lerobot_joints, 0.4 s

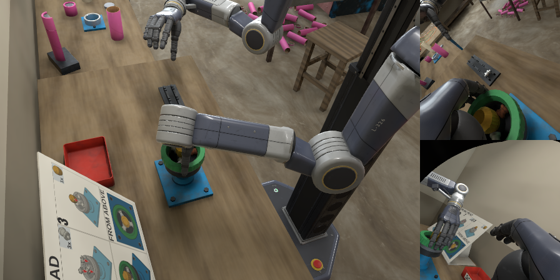R joints 46 14 11 74 82 -115 -86, 390 -290 213, 31 69 -65, 43 51 74, 96, tips 15 -12 123, 21 106 124, 4 106 125, -13 107 122, -28 104 102. L joints 0 26 -23 73 47 -92 -81, 424 -3 120, 0 1 -100, 29 96 1, 96, tips 15 11 123, 21 -108 123, 3 -107 124, -13 -104 122, -28 -101 104. Torso joints 728. Base. Camera 578 496 761, -26 -61 -75, -94 33 6
{"right_j1.pos": 46.1, "right_j2.pos": 14.5, "right_j3.pos": 10.6, "right_j4.pos": 73.8, "right_j5.pos": 81.7, "right_j6.pos": -115.5, "right_j7.pos": -86.3, "right_grip.pos": 100, "right_thumb_x.pos": 15.0, "right_thumb_y.pos": -12.1, "right_thumb_z.pos": 123.1, "right_index_x.pos": 21.1, "right_index_y.pos": 105.7, "right_index_z.pos": 124.2, "right_middle_x.pos": 4.0, "right_middle_y.pos": 106.4, "right_middle_z.pos": 125.3, "right_ring_x.pos": -12.5, "right_ring_y.pos": 106.7, "right_ring_z.pos": 121.6, "right_little_x.pos": -28.1, "right_little_y.pos": 104.4, "right_little_z.pos": 102.2, "left_j1.pos": -0.4, "left_j2.pos": 26.5, "left_j3.pos": -23.3, "left_j4.pos": 72.7, "left_j5.pos": 46.5, "left_j6.pos": -92.2, "left_j7.pos": -81.2, "left_grip.pos": 100, "left_thumb_x.pos": 15.2, "left_thumb_y.pos": 10.9, "left_thumb_z.pos": 122.9, "left_index_x.pos": 21.0, "left_index_y.pos": -107.8, "left_index_z.pos": 123.0, "left_middle_x.pos": 3.4, "left_middle_y.pos": -107.3, "left_middle_z.pos": 124.1, "left_ring_x.pos": -12.9, "left_ring_y.pos": -103.9, "left_ring_z.pos": 121.6, "left_little_x.pos": -28.1, "left_little_y.pos": -101.3, "left_little_z.pos": 104.0, "t1.pos": 728.3, "forward.pos": 0.0, "left.pos": 0.0, "turn_left.pos": 0.0}

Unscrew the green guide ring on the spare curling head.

{"right_j1.pos": 46.0, "right_j2.pos": 14.7, "right_j3.pos": 10.6, "right_j4.pos": 73.6, "right_j5.pos": 81.7, "right_j6.pos": -115.3, "right_j7.pos": -86.3, "right_grip.pos": 100, "right_thumb_x.pos": 14.9, "right_thumb_y.pos": -12.0, "right_thumb_z.pos": 123.1, "right_index_x.pos": 21.1, "right_index_y.pos": 105.6, "right_index_z.pos": 124.3, "right_middle_x.pos": 3.9, "right_middle_y.pos": 106.3, "right_middle_z.pos": 125.3, "right_ring_x.pos": -12.6, "right_ring_y.pos": 106.7, "right_ring_z.pos": 121.6, "right_little_x.pos": -28.2, "right_little_y.pos": 104.3, "right_little_z.pos": 102.2, "left_j1.pos": -3.4, "left_j2.pos": 8.9, "left_j3.pos": -20.2, "left_j4.pos": 92.6, "left_j5.pos": 23.7, "left_j6.pos": -70.0, "left_j7.pos": -34.9, "left_grip.pos": 92, "left_thumb_x.pos": 16.1, "left_thumb_y.pos": -27.1, "left_thumb_z.pos": 125.0, "left_index_x.pos": 19.9, "left_index_y.pos": -85.3, "left_index_z.pos": 127.9, "left_middle_x.pos": 3.8, "left_middle_y.pos": -95.4, "left_middle_z.pos": 125.8, "left_ring_x.pos": -12.0, "left_ring_y.pos": -98.7, "left_ring_z.pos": 122.6, "left_little_x.pos": -28.4, "left_little_y.pos": -103.0, "left_little_z.pos": 103.6, "t1.pos": 728.1, "forward.pos": 0.1, "left.pos": 0.0, "turn_left.pos": 0.0}
